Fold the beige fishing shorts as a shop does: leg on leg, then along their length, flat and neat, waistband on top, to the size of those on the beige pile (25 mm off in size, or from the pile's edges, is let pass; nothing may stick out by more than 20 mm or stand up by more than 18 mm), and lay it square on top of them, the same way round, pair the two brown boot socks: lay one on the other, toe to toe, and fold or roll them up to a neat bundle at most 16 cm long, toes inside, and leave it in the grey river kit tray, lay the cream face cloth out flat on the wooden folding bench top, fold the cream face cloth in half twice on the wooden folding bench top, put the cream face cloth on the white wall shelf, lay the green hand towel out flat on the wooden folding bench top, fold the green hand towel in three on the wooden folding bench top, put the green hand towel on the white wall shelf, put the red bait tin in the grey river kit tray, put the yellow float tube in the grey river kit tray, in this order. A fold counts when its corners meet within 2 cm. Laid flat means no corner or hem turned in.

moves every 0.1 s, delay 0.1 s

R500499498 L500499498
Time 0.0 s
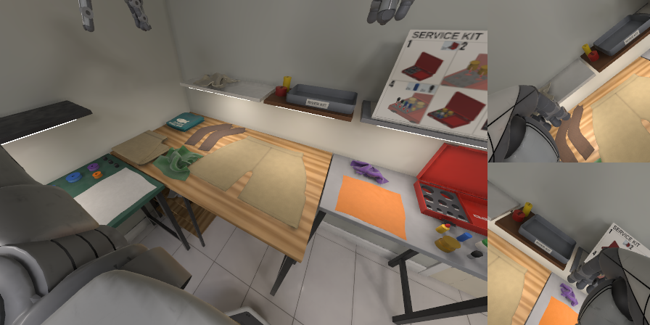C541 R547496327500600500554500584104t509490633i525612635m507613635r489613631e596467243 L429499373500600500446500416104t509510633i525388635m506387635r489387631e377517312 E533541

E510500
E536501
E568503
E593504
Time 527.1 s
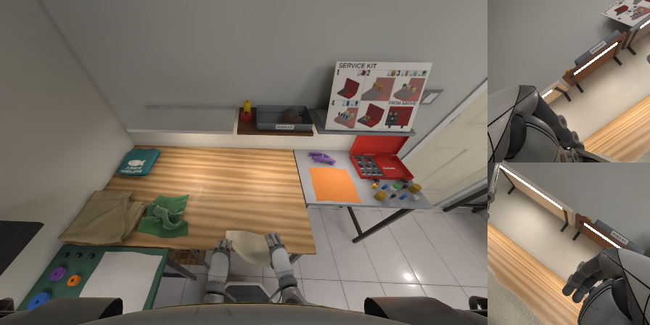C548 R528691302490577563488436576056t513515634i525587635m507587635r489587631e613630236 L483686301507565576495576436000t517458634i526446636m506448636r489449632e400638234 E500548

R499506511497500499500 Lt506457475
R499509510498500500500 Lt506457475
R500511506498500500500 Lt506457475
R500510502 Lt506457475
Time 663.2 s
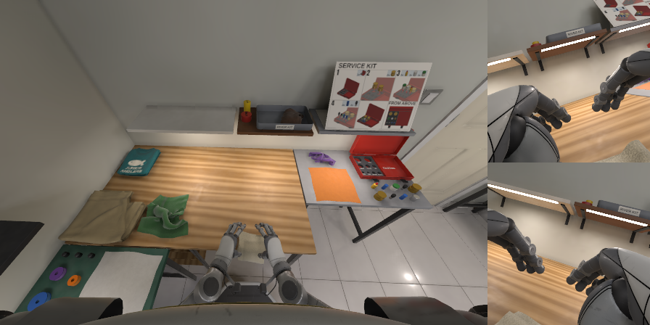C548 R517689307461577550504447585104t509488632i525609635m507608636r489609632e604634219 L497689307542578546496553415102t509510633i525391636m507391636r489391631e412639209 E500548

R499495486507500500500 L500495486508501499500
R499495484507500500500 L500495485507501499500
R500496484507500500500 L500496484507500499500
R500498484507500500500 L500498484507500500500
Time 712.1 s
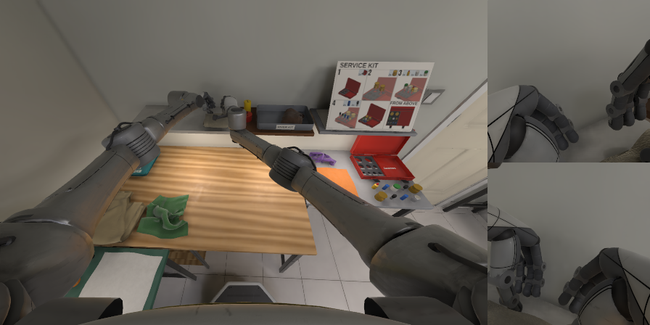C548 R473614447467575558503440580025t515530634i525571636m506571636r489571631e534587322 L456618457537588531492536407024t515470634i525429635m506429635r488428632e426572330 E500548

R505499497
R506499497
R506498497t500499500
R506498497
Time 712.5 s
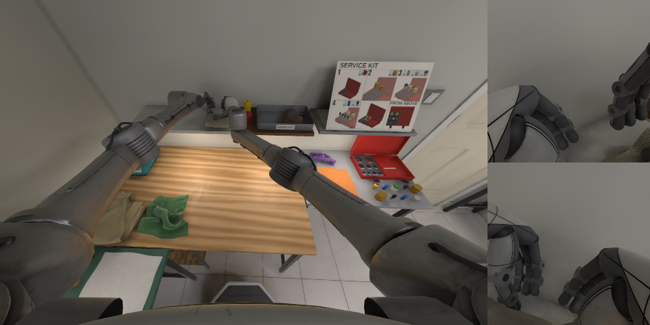C548 R474615447467575558503440580024t515531634i525571636m506571636r489571631e535588322 L456618457537588531492536407024t515470634i525429635m506429635r488428632e426572330 E500548

R506498497
R506498497
R506497497t500497501
R506497498
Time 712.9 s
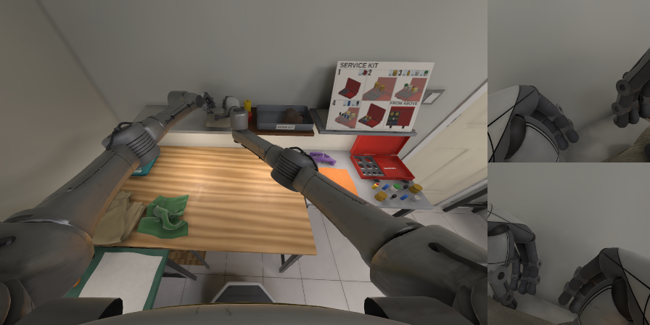C548 R476615448467575558503440580023t515532634i525571636m506571636r489571631e536588322 L456618457537588531492536407025t515470634i525429635m506429635r488428632e426572330 E500548

R506498498
R506498497t500497500
R506498497
R506498497 Lt499503501
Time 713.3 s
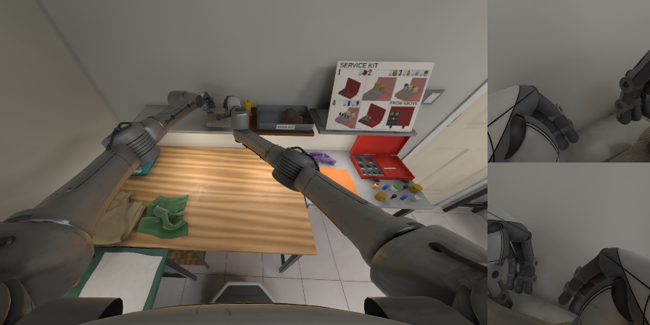C548 R477615448467575558503440580024t515531634i525571636m506571636r489571631e537588323 L456618457537588531492536407025t515470634i525429635m506429635r488428632e426572330 E500548

R506498497
R506498497
R506498498
Rt499497501
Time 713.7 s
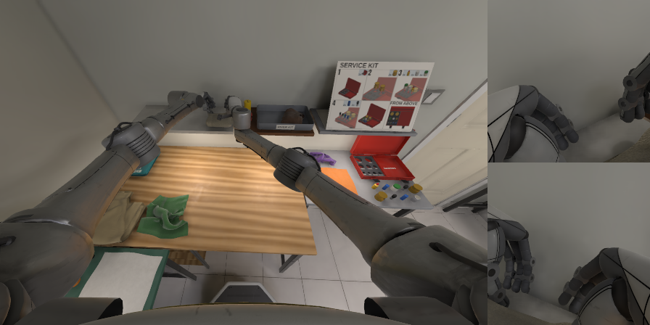C548 R478615448467575558503440580024t515531634i525571636m506571636r489571631e538589323 L456618457537588531492536407024t515470635i525429635m506429635r488428632e426572330 E500548

hold
hold
R503494496
R503490496 Lt499504500
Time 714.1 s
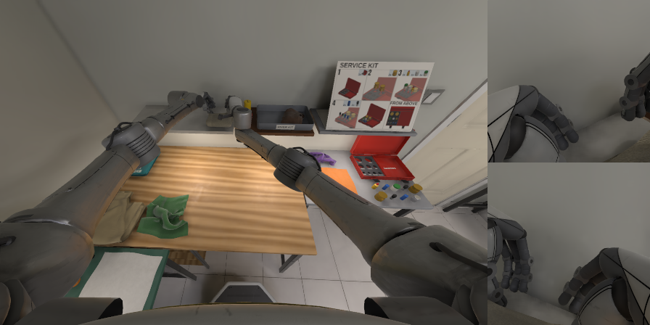C548 R479615449467575558503440580025t515530634i525571636m506571636r489571631e538588323 L456618457537588531492536407024t515470635i525429635m506429635r488428632e426572330 E500548

R503488496
R501488496e503494503
R502488496t500501500
R502487497
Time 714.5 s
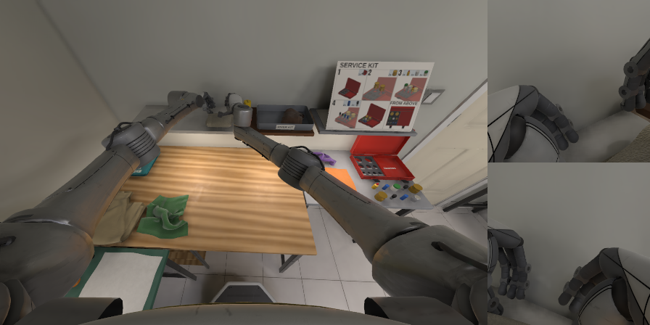C548 R479610448467575558503440580027t515528635i525571636m506571636r489571631e542588324 L456618457537588531492536407025t515470634i525429635m506429635r488428632e426572330 E500548

R502489497t500502500
R501489497
R502489497 L502496494
R502488496 L502493495
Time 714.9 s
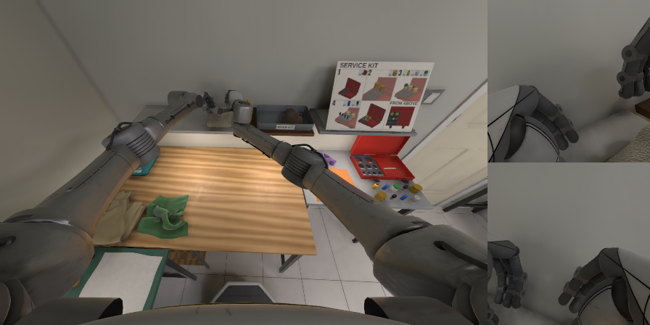C548 R479606448467575558503440580025t515530635i525571636m506571636r489571631e544587324 L456618457537588531492536407025t515471634i525429635m506429635r488428632e425573330 E500548

R502489493498500501500 L501492495
R502490489495500501500 L501490495
R502491486494499500500 L501489495t500498500
R501491486493499500500 L502489495t500497500
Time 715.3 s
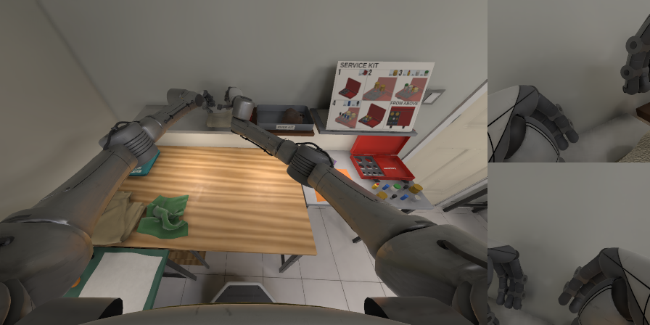C548 R480603445466577554504444582025t515530635i525571636m506571636r489571631e548587325 L456616457537588531492536407028t515473635i525429635m506429635r488428632e425572330 E500548

R501492487493499500500 L502490495e502492502
R501492487493499501500 L501490494
R501492487493499501500 L497489491498500500500
R500492486494499500500 L494488487496500500500
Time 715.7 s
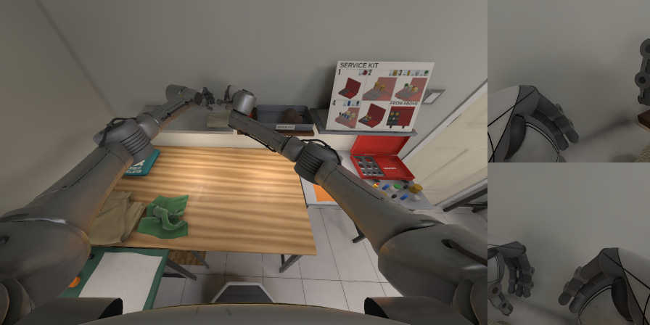C548 R480600439464581546503452588025t515530635i525571636m506571636r489571631e553586326 L456612457537588531492536407025t515470635i525429635m506429635r488428632e422570330 E500548

R500491486494499500500 L493487485496500500500
R501491487493499500500 L492487485496500499500
R501491487493499500500 L493486486495500499500
R501492487493499500500e504489504 L493486486495500500500
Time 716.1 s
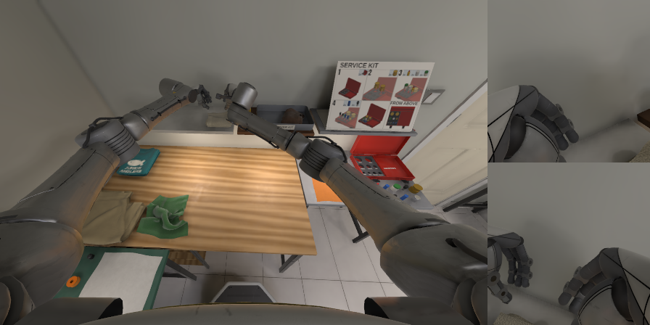C548 R479598434464585538502460592025t515530635i525571636m506571636r489571631e557584327 L452607452537589525493530405025t515470635i525429635m506429635r488428632e414569328 E500548

R502492487493499500500e504489504 L493487487496500500500
R501492488494499501500e502492503 L493487487496500499500
R501495492e500494503 L493487487495500499500
R501498496498500500500e498496501 L492487487495500500500
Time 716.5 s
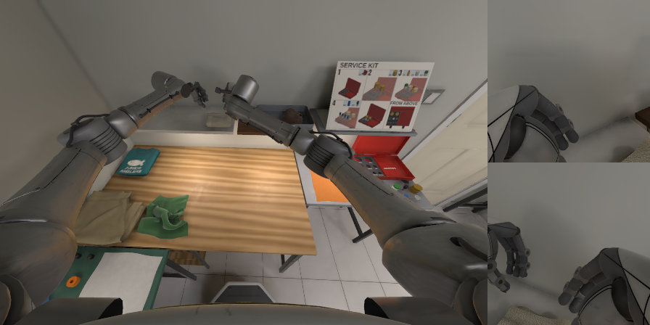C548 R479595429462588530501468595025t515530635i525571636m506571636r489571631e560581328 L448602448538590520493524403025t515470635i525429635m506429635r488428632e407566326 E500548

L493487488495500500500
L493487488495500500500
R502498499 L493487488496500500500
L493488488496500500500
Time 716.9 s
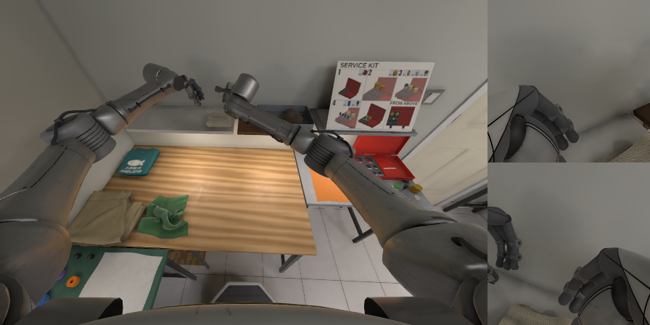C548 R479595429463588529501470595025t515530635i525571636m506571636r489571631e560580329 L445598443538592513493517402025t515470635i525429635m506429635r488428632e402562325 E500548

L496492492
hold
hold
hold
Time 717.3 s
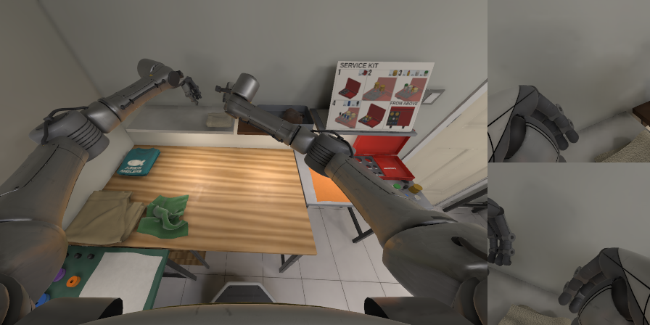C548 R479595429463588529501470595025t515530635i525571636m506571636r489571631e560580329 L443595441538592511493514401025t515470635i525429635m506429635r488428632e399560324 E500548

R501499498 L502499497
hold
R500499498
hold
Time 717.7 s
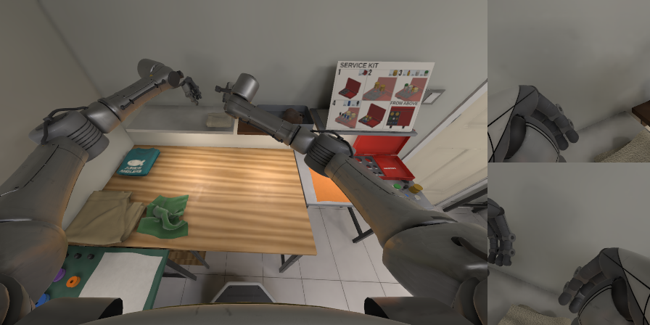C548 R479595429463588529501470595025t515530635i525571636m506571636r489571631e560580329 L443595441538592511493514401025t515470635i525429635m506429635r488428632e399560324 E500548

hold
R502500499
hold
L501498498
L497499497501501500500
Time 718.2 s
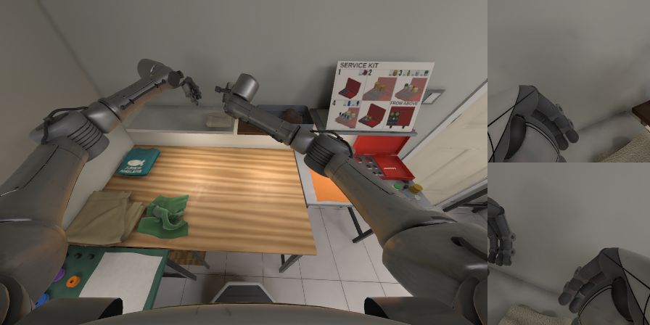C548 R479595429463588529501470595025t515530635i525571636m506571636r489571631e560580329 L443595441538592511493514401025t515470635i525429635m506429635r488428632e399560324 E500548

L493500495503503500500
L488502493505504500500
L485503492506505500500
R501498498 L483505491506505501500
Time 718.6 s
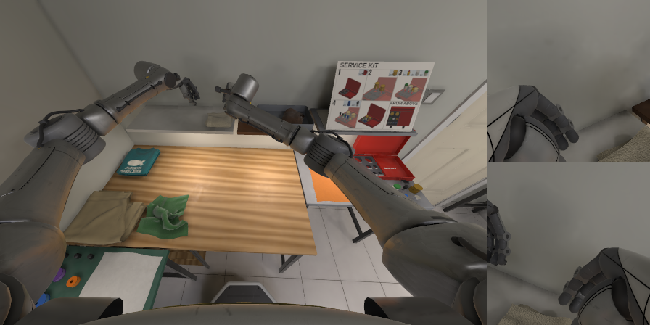C548 R479595429463588529501470595025t515530635i525571636m506571636r489571631e560580329 L440596440538591513490518402025t515470635i525429635m506429635r488428632e396562322 E500548

L484505492507505501500
L485506492507506500500
L486507492507506500500
L486507492507505500500
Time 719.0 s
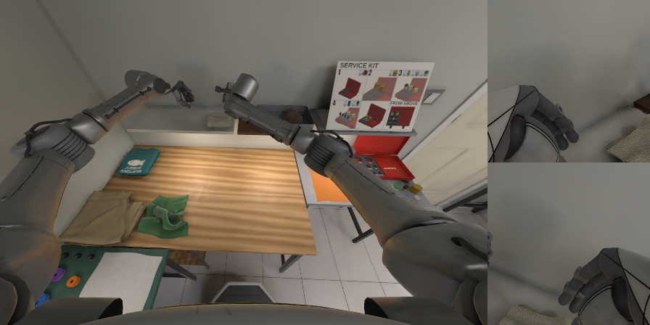C548 R479595429463588529501470595025t515530635i525571636m506571636r489571631e560580329 L433599438539590519482527406025t515470635i525429635m506429635r488428632e390566317 E500548

L487508492507505500500
L487508492507505500500
L487509492508505499500
L488511491508505499500
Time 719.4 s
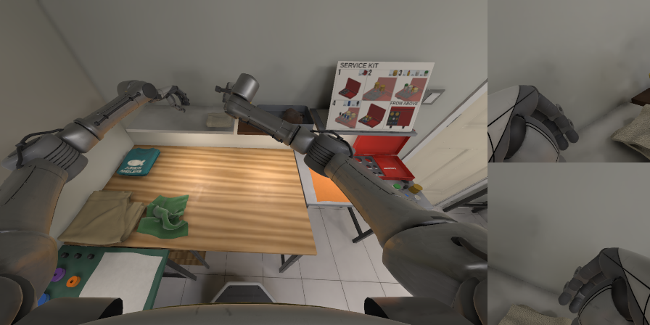C548 R479595429463588529501470595025t515530635i525571636m506571636r489571631e560580329 L426602436540588525475537411025t515470635i525429635m506429635r488428632e385570313 E500548

L489512491508505499500
L489512492508505499500
L490513492508505498500
L490514492508505498500
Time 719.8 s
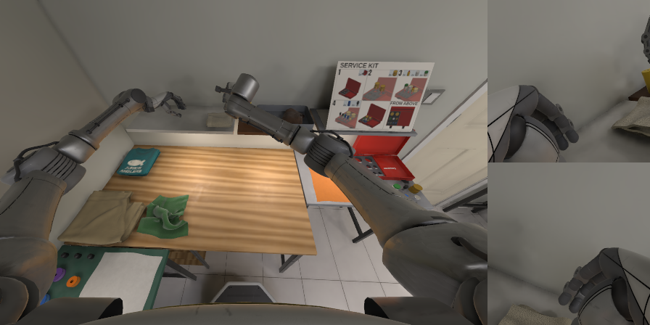C548 R479595429463588529501470595025t515530635i525571636m506571636r489571631e560580329 L421608433544584533469548418025t515470635i525429635m506429635r488428632e383577309 E500548

L491515492508505499500
L493513493506505499500
L495508495504503499500
L499503496502502500500
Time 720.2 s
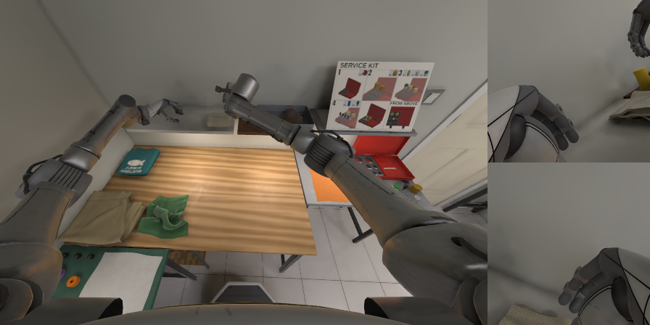C548 R479595429463588529501470595025t515530635i525571636m506571636r489571631e560580329 L416615431549578539464558427025t515470635i525429635m506429635r488428632e385585306 E500548

hold
hold
L501498498
Ri500501500m500501500r500501500 Lt500501499i500498500m500498500r500498500
